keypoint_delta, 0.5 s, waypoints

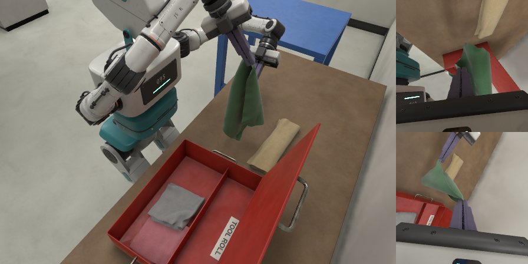R 155 466 675, 55 82 -13, 81 -57 -16, 2. L 195 684 795, -41 57 -71, 81 -12 -57, 2. Base. Camera 904, 0 76 65, 100 -1 0

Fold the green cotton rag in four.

R499516495497499493489505492 L509462517536535516544537510 B500500500
